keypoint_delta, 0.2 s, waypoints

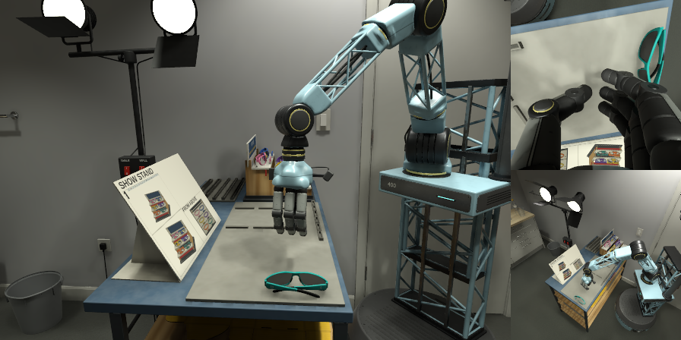R 90 333 803, -2 100 -7, -31 -7 -95, 11, tips 0 -18 176, 30 17 178, 0 16 178, -30 16 179. Base. Camera 452, -1 22 98, 100 3 0

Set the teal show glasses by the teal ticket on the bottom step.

R495510444497500492505500499t500499499i500500500m500500500r500500500 B500500500
